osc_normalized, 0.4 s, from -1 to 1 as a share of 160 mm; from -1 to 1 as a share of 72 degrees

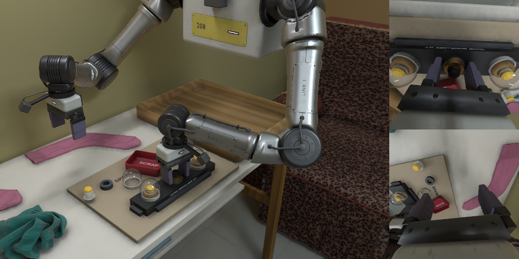R 525 -184 182, 0 0 -100, 0 -100 0, 94. L 365 76 59, 0 0 -100, 99 -15 0, 50. Base. Camera 990 679 683, -67 -57 -48, -65 76 1

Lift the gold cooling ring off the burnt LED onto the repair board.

[0.000, 0.000, 0.000, 0.000, 0.000, 0.000, -1.00, 0.000, 0.000, 0.000, 0.000, 0.000, 0.000, 0.35, 0.000, 0.000, 0.000]
